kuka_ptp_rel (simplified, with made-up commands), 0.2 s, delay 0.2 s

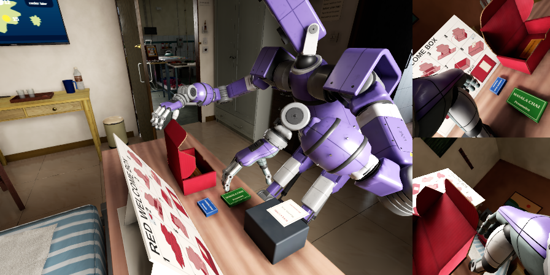R joints 61 58 -25 108 75 -35 -18, 599 -211 936, 51 27 -82, 61 56 56, 53, tips 15 13 124, 21 81 125, 4 81 125, -13 82 122. L joints 63 50 -30 136 43 -90 32, 459 172 882, 5 7 -100, -94 35 -2, 96, tips 15 16 121, 21 -110 122, 4 -111 123, -12 -111 119. Torso joints 350. Base. Camera 761 561 1254, -37 -82 -43, -91 42 -2

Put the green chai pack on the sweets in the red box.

R: PTP_REL {A1 0.01, A2 -0.01, A3 -0.01, A4 0.03, A5 -0.06, A6 -0.02, A7 0.05}
R: GRIP(53.3)
L: PTP_REL {A1 0.10, A2 -7.33, A3 -6.34, A4 -2.14, A5 -10.24, A6 -6.76, A7 7.30}
